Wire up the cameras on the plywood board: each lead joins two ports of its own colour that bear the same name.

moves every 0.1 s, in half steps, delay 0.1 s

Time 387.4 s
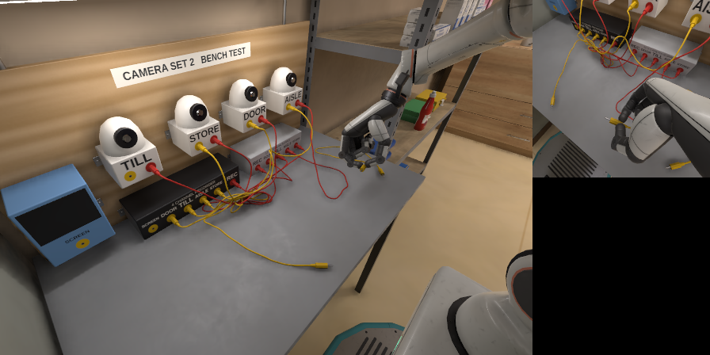C539 R567607392508579439421542544000t525552654i526578656m509564588r486561579l469559572e598501327

R438476437487514466500
R437480438491514467500
R439482439495514468500
R440486441498516467500
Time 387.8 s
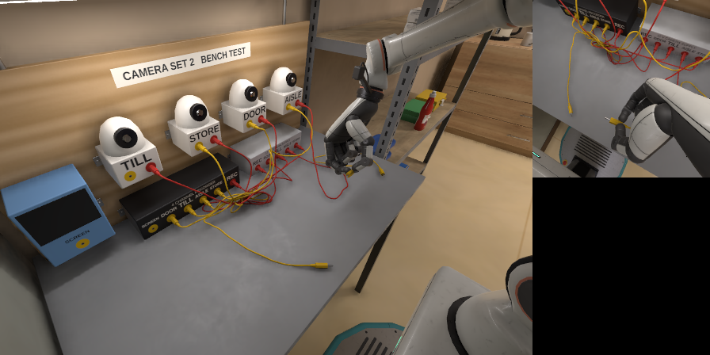C539 R554602378520569430440565547000t525552654i526578656m509564589r486561579l469559572e592498318

R439488439502516466500
R436490440507516467500
R436490440513516469500
R437492441516516471500
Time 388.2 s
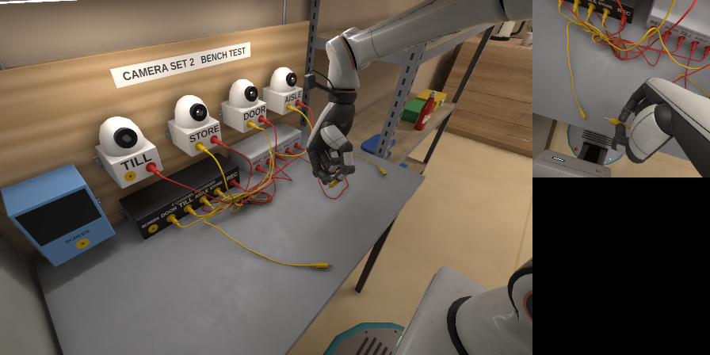C539 R543599366527564428461575553000t525552654i526578656m509564589r486561579l469559572e588496312

R438494444519514474500
R438496444522514477500
R438498444525516479500
R438500444528516484500
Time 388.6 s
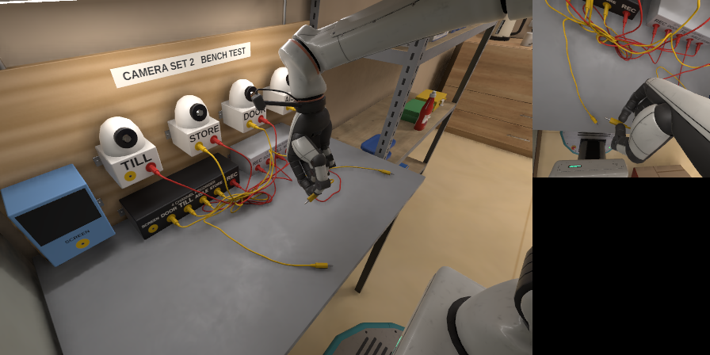C539 R527598353534568435487572568000t525552654i526578656m509564589r486561579l469559572e584495305

R436502445530514486500
R438502447532514490500
R437506448533514494500
R438508449533514498500
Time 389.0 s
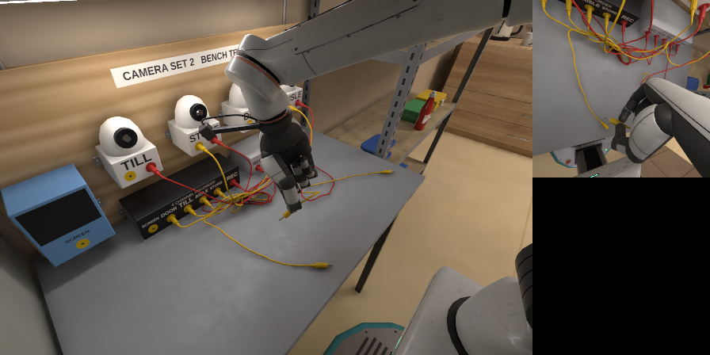C539 R513599341536578448504554584000t525552654i526578656m509564589r486561579l469559572e579496300

R438510452533514501500
R437512457533516504500
R438514459532516505500
R435520465532516508500
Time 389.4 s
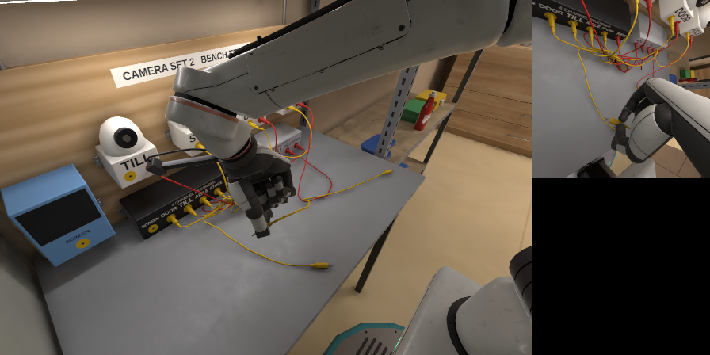C539 R498602332531589466514531594000t525552654i526578656m509564589r486561579l469559572e572497296

R436526474532516511500
R436532484531516513500
R439534492528516513500
R443538497530518514500
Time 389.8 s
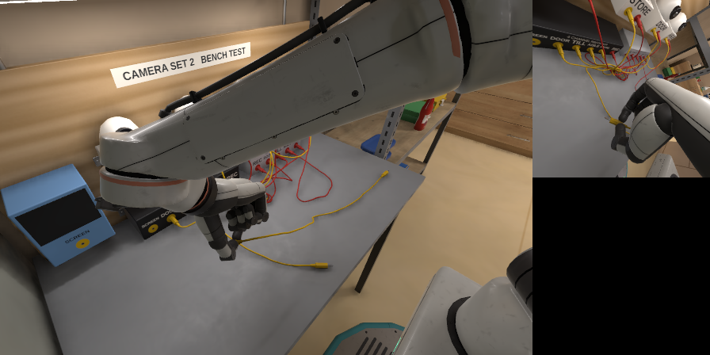C539 R483608327523596487525508597000t525552654i526578656m509564589r486561579l469559572e560502292

R442540502530518517500
R442542504529518518500
R441542509528518520500
R440540513526516522500
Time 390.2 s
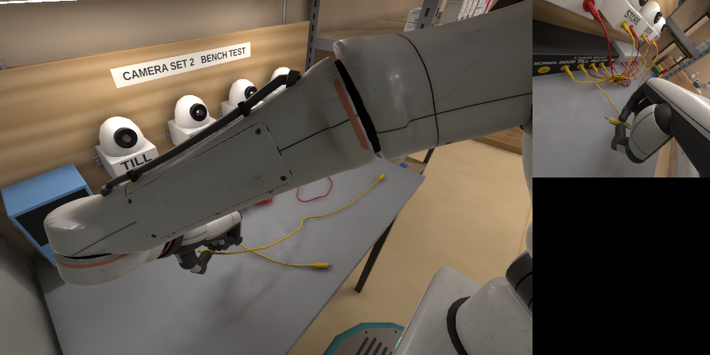C539 R469617328512599507538489592000t525552654i526578656m509564589r486561579l469559572e546511289

R442538517525516523500
R444534521524516525500
R443532528523518526500
R442528536521518528500
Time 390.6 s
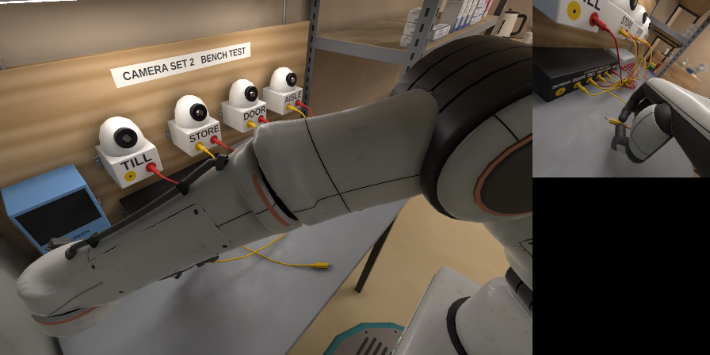C539 R455626333498597526552479583000t525552654i526578656m509564589r486561579l469559572e534523287

R443526541521516528500
R445524545518514528500
R449522546514514527500
R469510532509508518500
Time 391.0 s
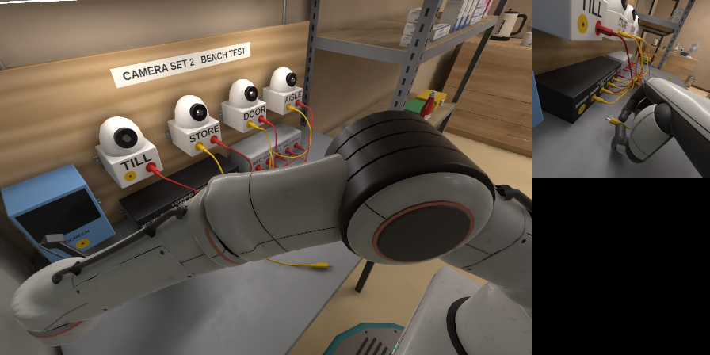C539 R441632343484590541567479571000t525552654i526578656m509564589r486561579l469559572e524536289

R491500511
hold
Rt502521488i504480487r499501499
Rt502517491i504484490m500501498r499501498l500501499
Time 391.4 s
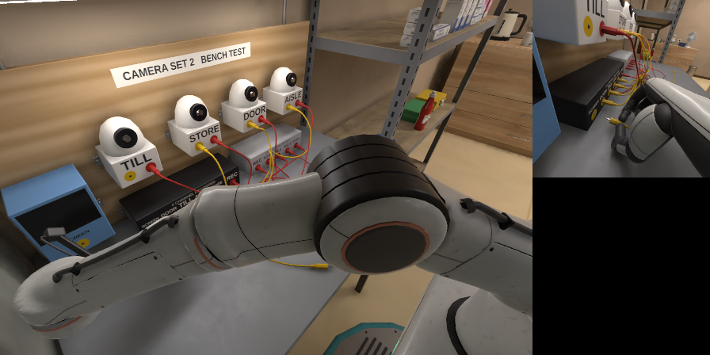C539 R436633347479586546571481568000t525552654i526578656m509564589r486561579l469559572e522541290

Rt501512494i502488493m500501497r499501497l500501498
R504498501t501510494i502490494m500500499r500501499l500501499
R507498501l501500501
Rm500499502r500500501
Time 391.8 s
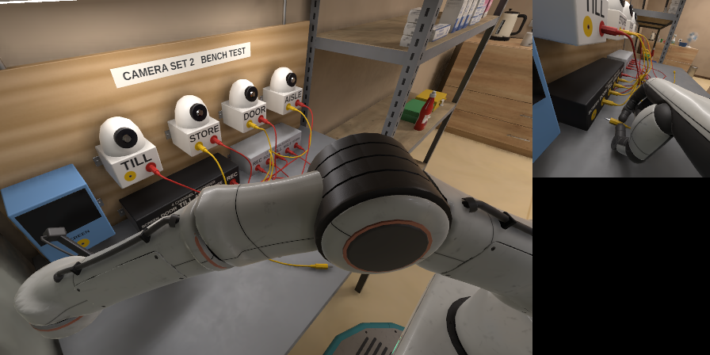C539 R436633347479587546571481568000t525552654i526578657m510565586r485562577l468560570e522540290

hold
hold
hold
hold
R494494508494502498500
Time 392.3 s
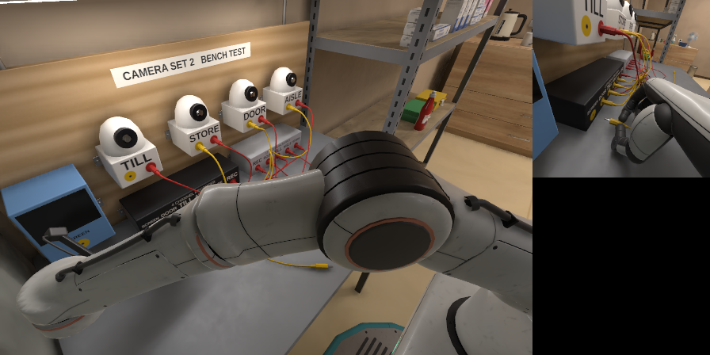C539 R437634347479587546571481568000t525551654i526578656m510564588r486562578l468560571e522540290

R486492514488504498500
R485494519484506500500t501513494i502489494m500500501r500499501l501499501
R485494516486504501500t502515493i503486492
R487494515493502499500t502518491i503484490
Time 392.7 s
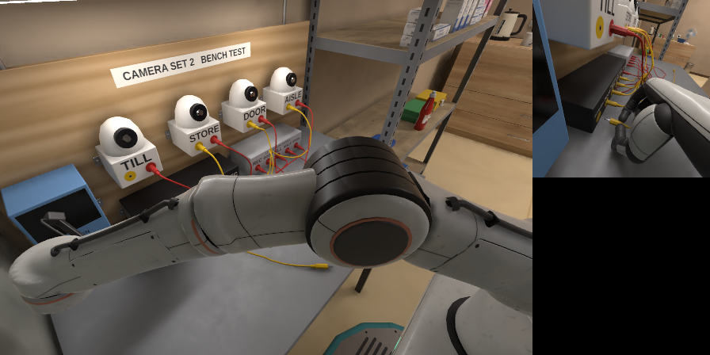C539 R434633349481590540573485567000t525551654i526578656m510564588r486562579l468560572e521543292

R491496511r500501499
R492498509t502515493i500486492m500500499
R494498508t502511494i495491494l500500499
Rt504512494i497489494
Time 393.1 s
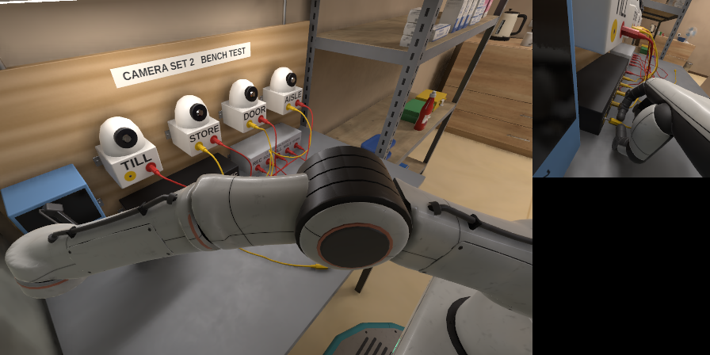C539 R431633352482591537573487567000t523552654i530577656m510564588r486562579l469559572e519547294

Rt505515492i501486492l501500500
Rt505518491i504484491m500500501
Rt505520489i504482489
R502498501t505523487i505479487
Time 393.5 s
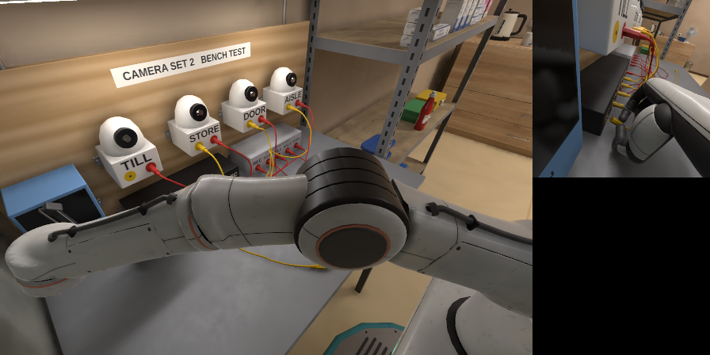C539 R431633352482591537573487567000t524552654i526577656m510564589r486562579l469559571e519547295

Rt505525485i505477485
hold
R500494500
R497492497t505523487i504479487
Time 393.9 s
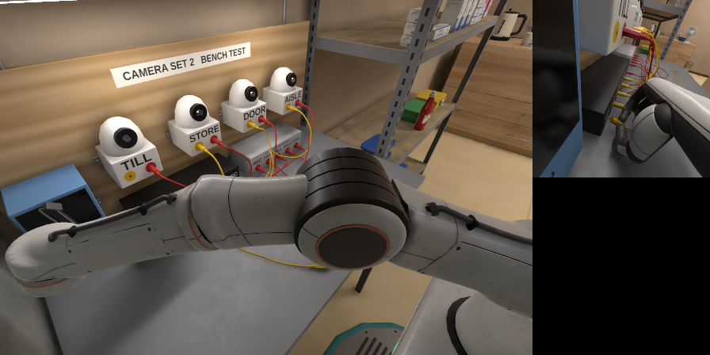C539 R431633352482591537573487567000t523552654i526577656m510564589r486562579l469559572e519547295

R496492499t505519490i503483490m500500499
R493494502t506521488i504481488
R491496508t506524487i504478486
R490498510t506525485i504477485
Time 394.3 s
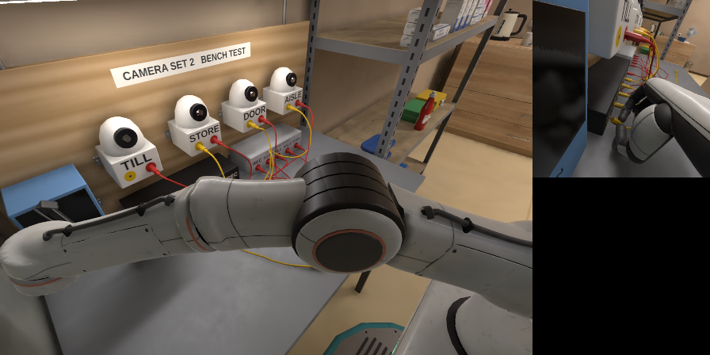C539 R429632352482591537573487567000t524552654i526577656m510564588r486562579l469559571e519549295

R488496511i505478485m500500501
R490496510t505523486i504481487
R495498509t505524486i504480488
Rt505524486i504480488
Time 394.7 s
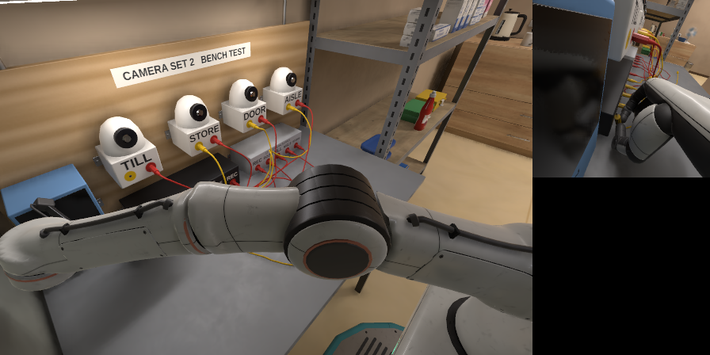C539 R427631354482591537573487567000t525554653i527575655m510564589r486562579l469559572e517553295

Rt505525486i504478488
R499496504t504522488i505478486
Rt504521489
hold
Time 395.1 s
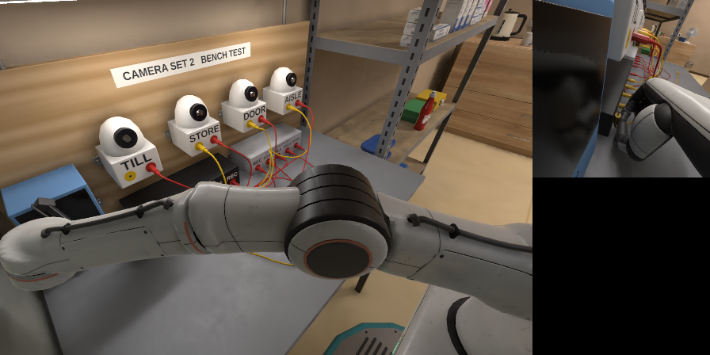C539 R427632354482591537573487567000t524558652i527572654m510564589r486562579l469559572e517553295

R502498504499498502500i504479487r500499500l500500501
R507498504499494502500t503512494i503489493m500500503r500498503l501499502
R514496501499490504500t501496500i499506499m499498510r500498505l501497507
R520496501499488507500t501486504i498516502m499496511r500497512l501498508
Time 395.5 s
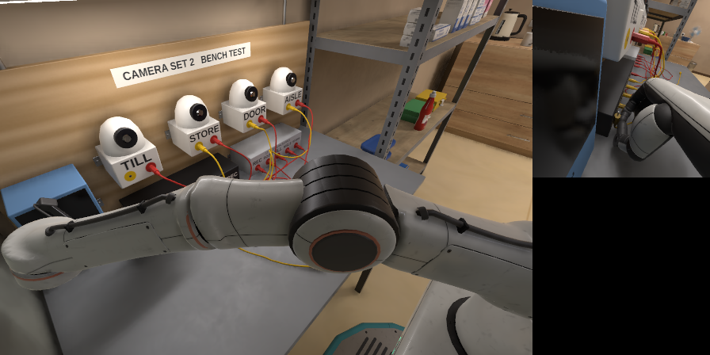C539 R427632354480591536571488569000t524558652i527573655m510563591r486560581l469558573e518550296

R523496498498488506500t500485504i498516502m499499511r500498506l501498506
R521496496498488506500t500490502m500501507r500500503l500500502
R521496496498488506500m500500503r500500503l500500502
R521496496499488507500m500501502r500499504l500500502
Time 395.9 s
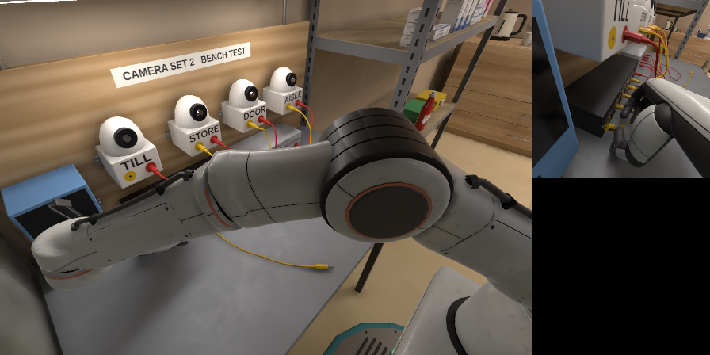C539 R431632354471590533565492576011t524544655i525590656m509562604r486558589l469556580e524537295

R520496498498488506500r500500503l501500502
R513498497r500500502l501500502
R506498499500498500500l501500502
hold
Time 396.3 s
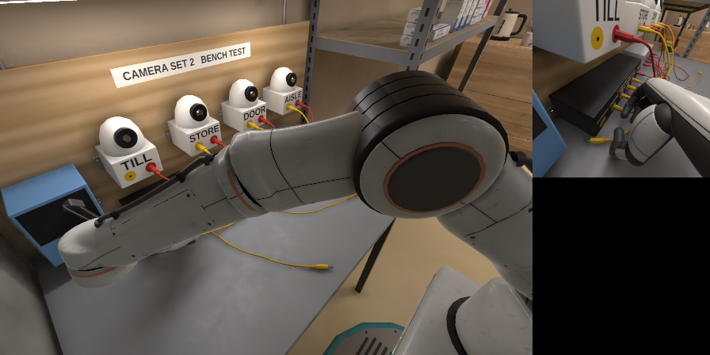C539 R433631353466589530560495580012t525543655i525590656m509562605r486558593l470556583e529529295

hold
R488496493499504502500
R472498487496508502500
R466500485494510501500
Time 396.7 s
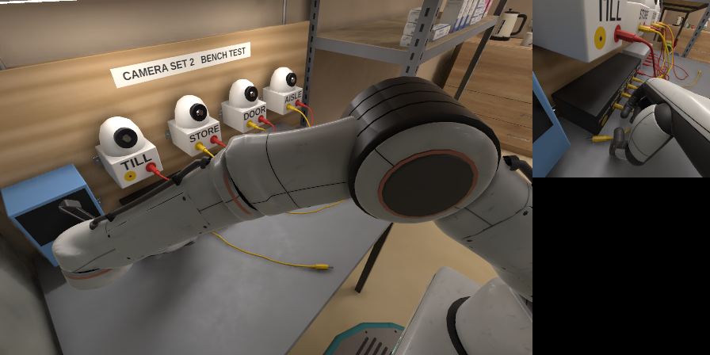C539 R432631353466589531561495579012t525543655i525590656m509562605r486557594l470556584e529530295

R467500486496510502500
R467498486496508502500
R469500487496508502500
R478510495497504503500
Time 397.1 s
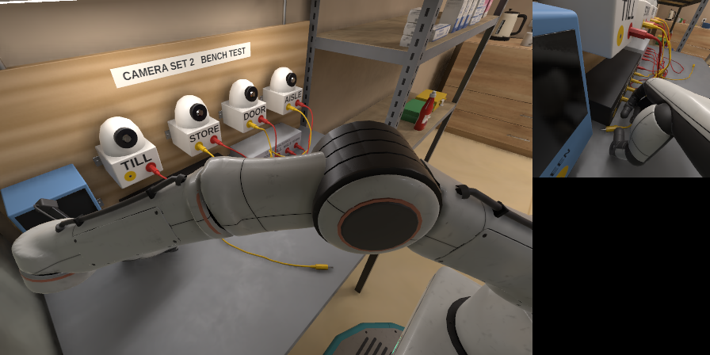C539 R423632349469590530567499574012t525543655i525590656m509562605r486557594l470556584e523540294

R489522501
R495520503
R497516503
R500510503
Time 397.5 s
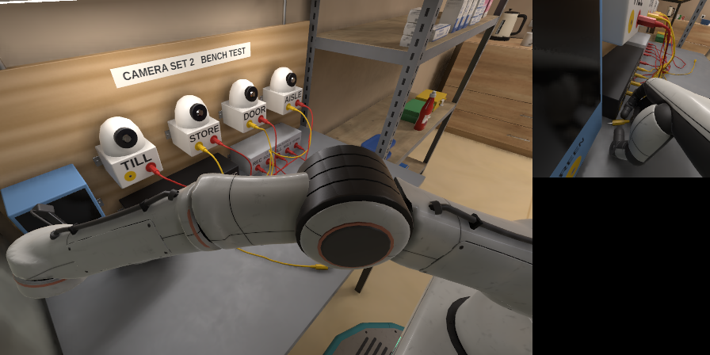C539 R420636349468590530568500574012t525543655i525590656m509562605r486557594l470556584e519546294

R502506501
hold
hold
Rt500504500i500496500
hold
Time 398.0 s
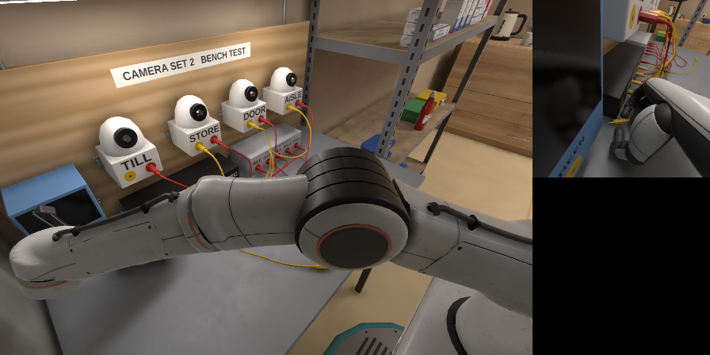C539 R420637349468590530568500574011t525544654i525590656m509562605r486557594l470556584e519547295

R504504501i500496500
Rt499502501i500496501
Rt499502501i500496501
Rt499503500i500496500
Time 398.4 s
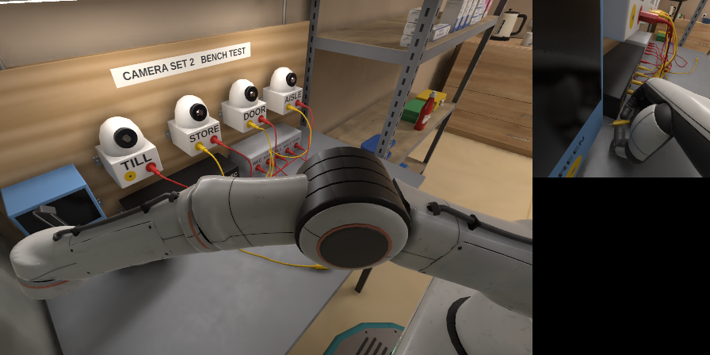C539 R420637349467590530568500574006t525547654i525586656m509562605r486557594l470556584e519547295

Rt499504500i500495500
Ri500495500
Rt499503500i500499500
Rt500503498i501496498m500500499r500500499
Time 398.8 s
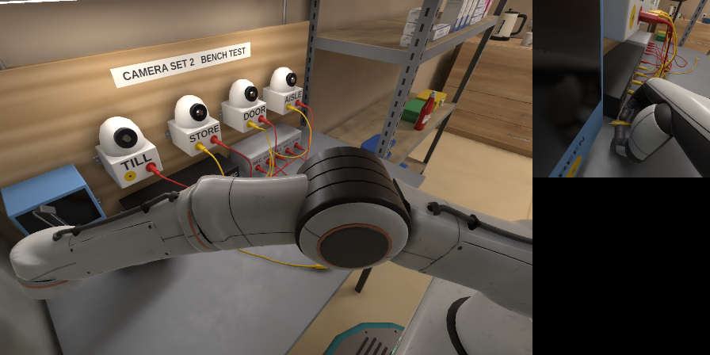C539 R420637349467590530568500574000t525550655i526581657m509562605r486557594l470556584e519547295

Rt501513493i503487492m500500496r500500496l500500497
Rt502523488i504477486m500499495
Rt502524487i504477486m500500495r500500496l501501496
Rm500500495r500500496l501501496
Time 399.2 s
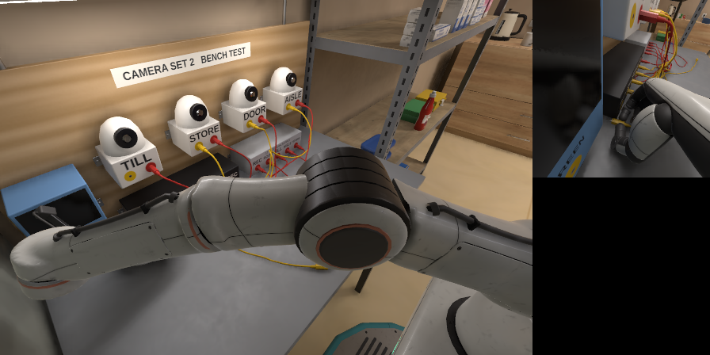C539 R420637349467590530568500574000t526552653i527579655m509562602r486557590l470556582e519547295

Rt502525487i503477486m500500496r500500496
Rm500500496r499501496l500501497
Rm500500496r499501496l500501497
R504498498501502498500m500500496r500501496l500501497
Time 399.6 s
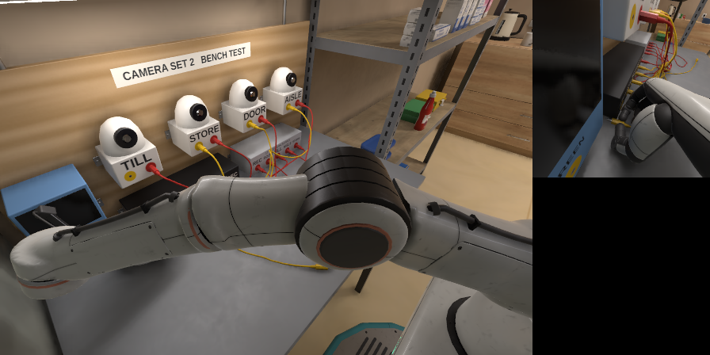C539 R420637349467590530568500574000t526552654i527578655m509562596r486558586l470557577e519547295

R506492492m500500496r500501496l500501497
R511486486503504497500
R519482480504506495500t502521488i503480487m500501497r499502498l500501498
R526484477504506495500t502516491i503484491m500501497r499502498l500501498
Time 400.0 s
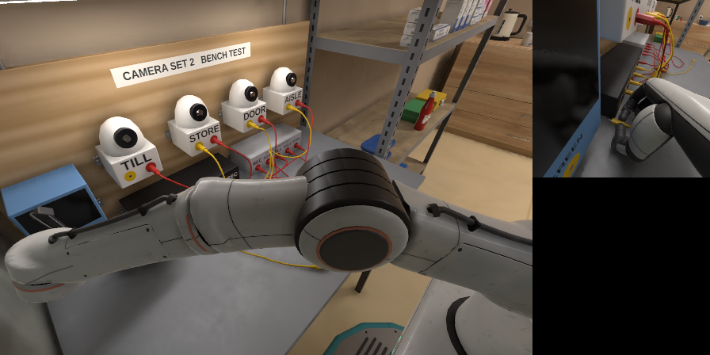C539 R421636348469590531569498572000t525553654i527578656m509562591r486559581l469559573e519547294

R532488480504506495500i502484490m500502498
R536490488505506494500t501514492i501486492r500502498
R537494499505506494500t501517491i500484490r500501499
R531494510504506495500t502519489i500481488m500500501r500501500
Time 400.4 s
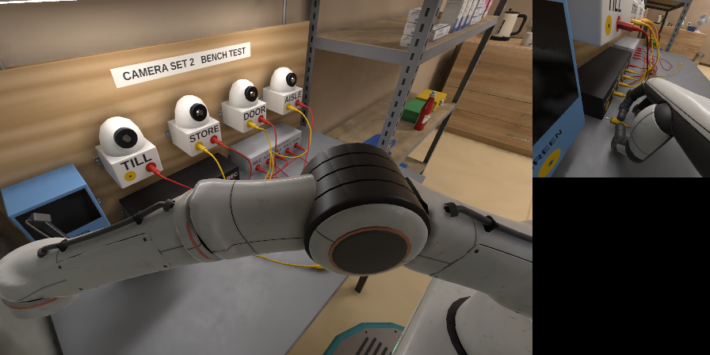C539 R428633344474590535572494569000t525553654i530578656m509564588r486561579l468560572e520544291

R522496518501506496500t503519490i504482489
R513498519501506496500t502516491i501484490
R508498519503504497500t502512494i502488493m500501499r500501499
R505498517503502497500t501510495i501490494
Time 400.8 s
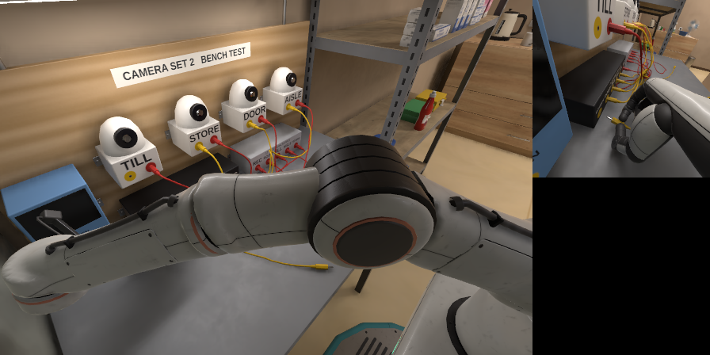C539 R432633347479590538574490566000t525553654i527579656m509564589r486561579l468560571e521543292

R501498514501502498500t501510495
R501498508501502498500m500499501r499500500
R502496504
hold
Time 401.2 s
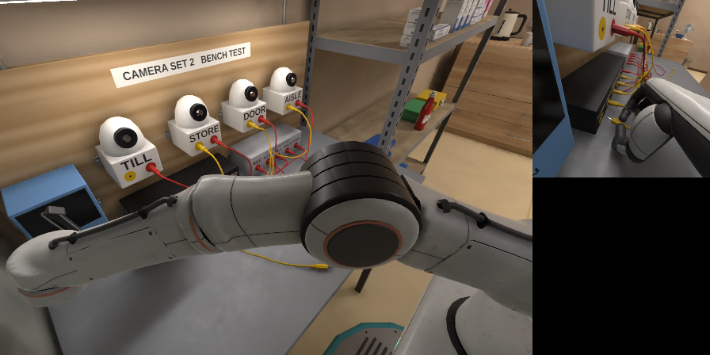C539 R433633350481590539575488565000t525552654i526579656m509565588r486562578l468560571e520545293

hold
hold
R499500502
R495502503502498501500
R495504506500496500500
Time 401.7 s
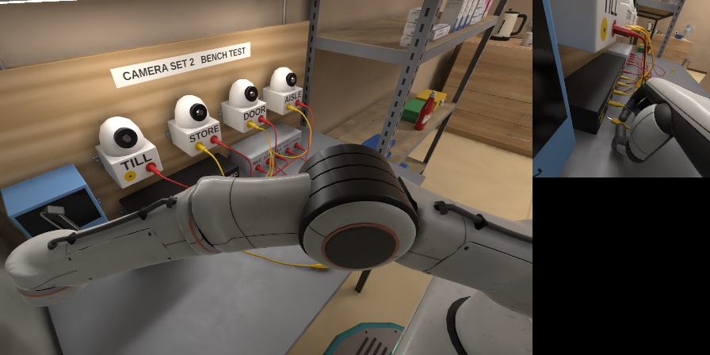C539 R432633350481590539575488565000t525552654i526579656m509564589r485562579l468560571e520546293

R496502505500496500500
hold
R500496500
hold
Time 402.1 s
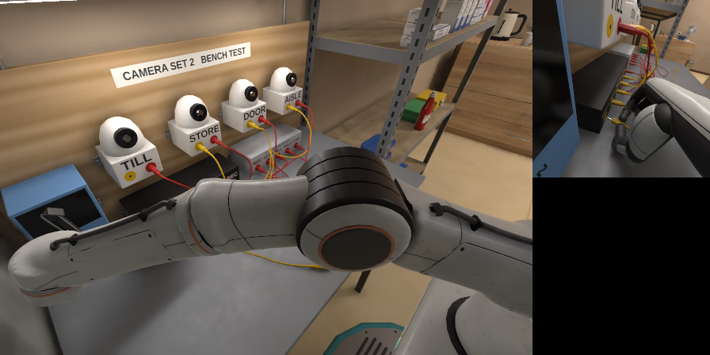C539 R431634351480590539574487566000t525552654i526579656m509564589r485562579l468560571e519547294

hold
R500498503
R497498503
R496498505
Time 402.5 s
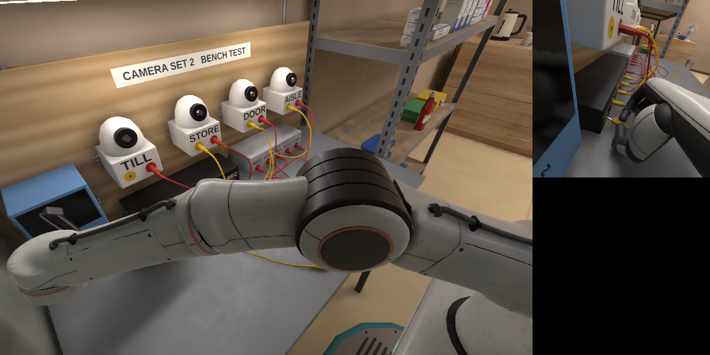C539 R430634352480590539574487566000t525552654i526579656m509564589r485562579l468560571e519547294

R498498506
R499498504
Rt502511494i503488493l501499501
Rt502514493i503486491r500500501
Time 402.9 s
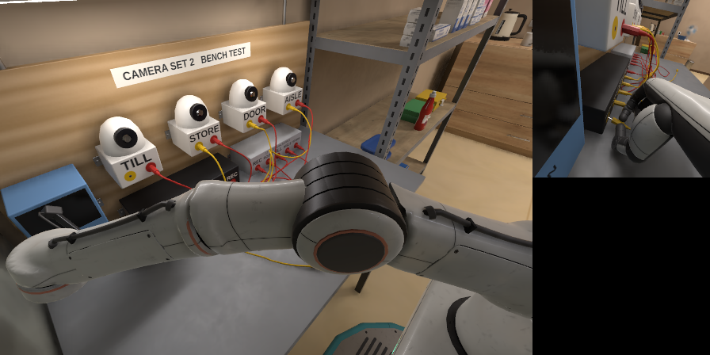C539 R430634352480590539574487566000t525552654i526579656m509564589r485562579l468560571e519548294

Rt502517492i503483490
Rt503519490i504481488
Rt503521488i503478485
R498494499500496500500t504523487i502476483
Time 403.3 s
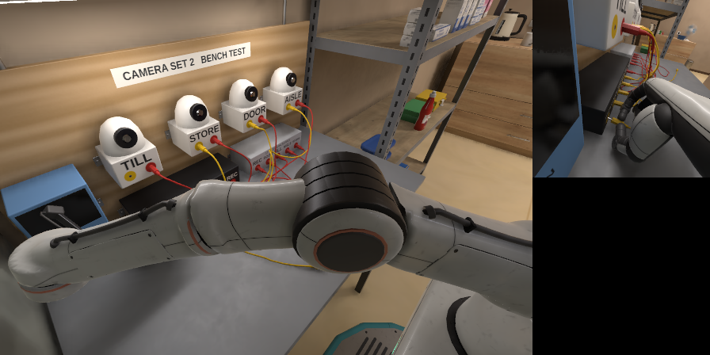C539 R430634352480590539574488566000t524553654i527579656m509564589r485561580l469559572e519549294

R503494503497492497500t504520489i504479486m500500499r500500499l500501499
R503488505494488495500t504516491i504483489
R498486506494490495500
R495488506495494496500t504519490i504481488l501500500
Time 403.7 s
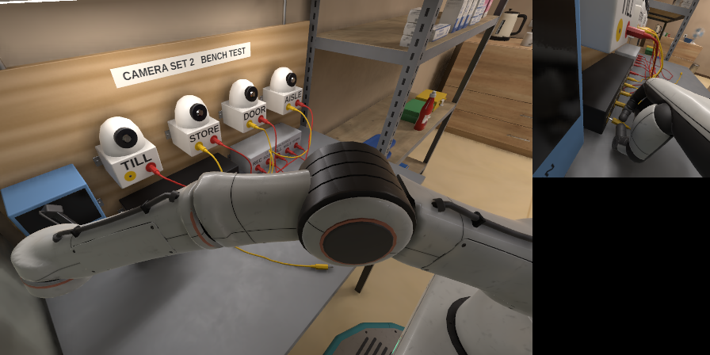C539 R430633352480592535569488571000t524553654i526579656m509564588r486561579l468560572e520546295

R491494508t504521488i505478485m500500501
R488496511t505523486i506476483
R487496510
R484490510
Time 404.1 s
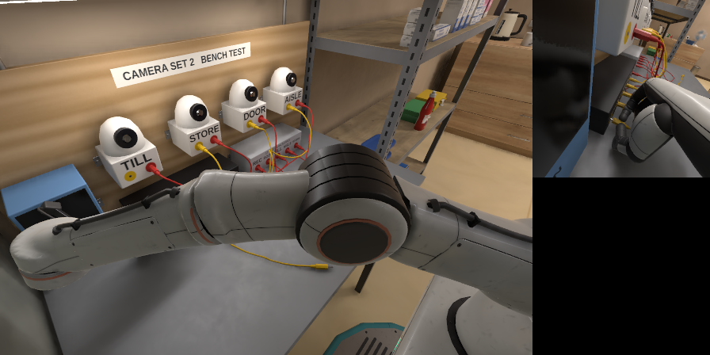C539 R429633353481592533569488572000t524553654i526579656m509564589r486561579l468560572e519547296

R486492511t504523486i505476484
R488496511
hold
hold
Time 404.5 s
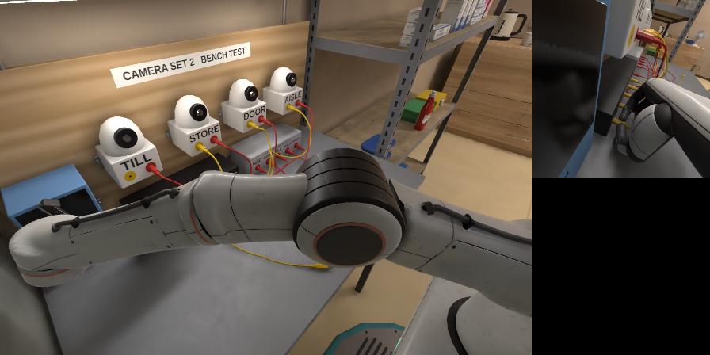C539 R428633354481592534569488572000t523554654i526579656m509564589r486561579l468560572e519548296

R497498503t502512494i502487493
R501498498500500500500t499500500i500499500
Rt500499500i500501500
R503500500500500500500t500498500i500502500
R508502496503500503500t500497500i500502500
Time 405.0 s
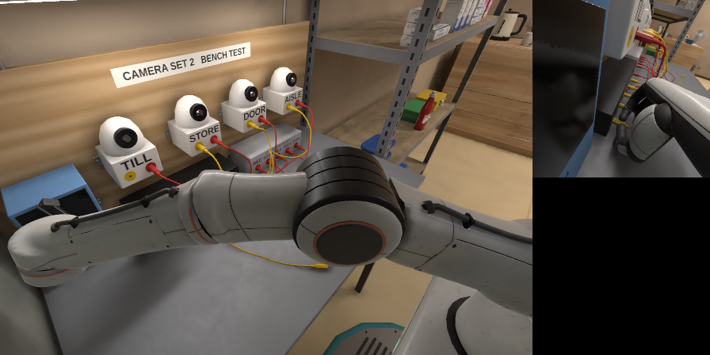C539 R428632354481592534569488571000t523553654i526581657m509564589r486561579l468560572e519548296

R514504493506500505500t500497500i500502500
R515502491506500508500t501493500i499507500m500499506r500498505l501498505
R515500491506500508500m500499508l500498504
Rt501497501i499503500m500500508r500497509l500499506
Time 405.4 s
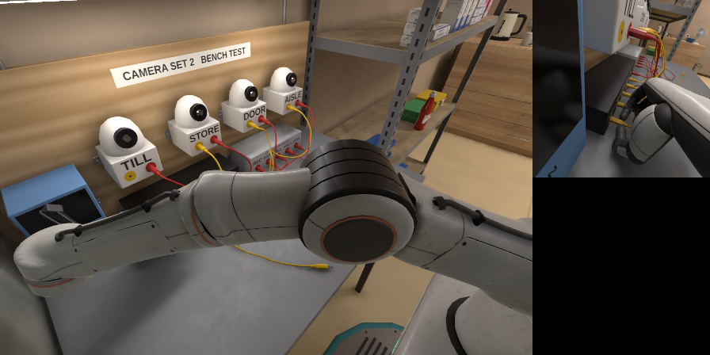C539 R429633353478590537569488571005t523548654i526584657m509563591r486560580l469559573e520544295

Rm500500508r500499506l501499503
Rm500500503r500500505l502497505
Rm500500503r500500503l501498504
Rt500504500i500497500m500499505r500499505l501499505
